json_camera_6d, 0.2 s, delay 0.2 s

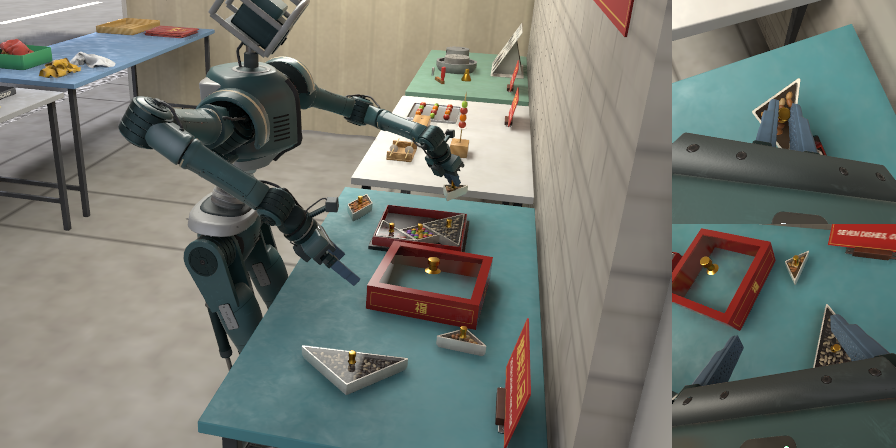R 20 88 1516, 67 59 45, 25 39 -88, 110. L 375 -136 2273, 43 57 70, 67 31 -67, 14. Base. Camera 903, 3 -91 -41
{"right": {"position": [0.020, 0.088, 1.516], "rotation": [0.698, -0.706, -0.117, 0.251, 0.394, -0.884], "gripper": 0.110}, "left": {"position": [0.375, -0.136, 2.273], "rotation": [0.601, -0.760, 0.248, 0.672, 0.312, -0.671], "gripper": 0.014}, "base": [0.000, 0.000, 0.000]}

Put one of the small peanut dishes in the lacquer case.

{"right": {"position": [0.020, 0.088, 1.516], "rotation": [0.698, -0.706, -0.117, 0.251, 0.394, -0.884], "gripper": 0.110}, "left": {"position": [0.356, -0.138, 2.251], "rotation": [0.737, -0.673, 0.061, 0.412, 0.375, -0.831], "gripper": 0.000}, "base": [0.000, 0.000, 0.000]}
